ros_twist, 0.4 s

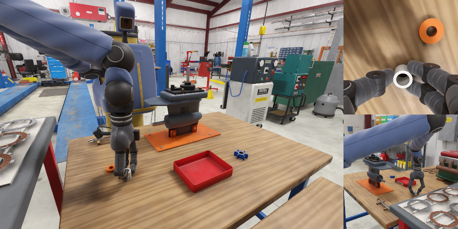R 765 -219 27, -1 0 -100, -86 51 1, 16, tips 0 -20 177, 15 19 179, -15 18 178. Camera 1212 -309 384, -81 47 -33, 50 87 2

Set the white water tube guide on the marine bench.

twist: {linear: {x: 0.000, y: 0.000, z: -0.003}, angular: {x: 0.00, y: 0.00, z: 0.00}}
gripper: {position: 0.002}
thumb: {thumb_x: 0.000, thumb_y: -0.015, thumb_z: 0.004}
index: {index_x: 0.000, index_y: 0.012, index_z: 0.004}
middle: {middle_x: 0.000, middle_y: 0.007, middle_z: 0.003}
